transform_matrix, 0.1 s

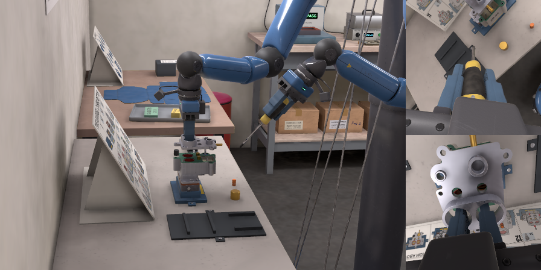R 572 -104 174, 0 1 -100, 33 94 0, 19. L 400 70 281, 58 -27 -77, -81 -28 -52, 29. Base. Camera 1352 1521 746, -43 -85 -30, -89 45 2
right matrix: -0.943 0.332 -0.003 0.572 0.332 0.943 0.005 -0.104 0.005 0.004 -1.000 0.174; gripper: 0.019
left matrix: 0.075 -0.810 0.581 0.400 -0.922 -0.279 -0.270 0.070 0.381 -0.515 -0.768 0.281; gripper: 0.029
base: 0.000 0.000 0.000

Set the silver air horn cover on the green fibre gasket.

right matrix: -0.943 0.332 -0.005 0.572 0.332 0.943 -0.003 -0.105 0.004 -0.005 -1.000 0.163; gripper: 0.000
left matrix: 0.075 -0.810 0.582 0.400 -0.921 -0.279 -0.270 0.071 0.381 -0.516 -0.767 0.282; gripper: 0.000
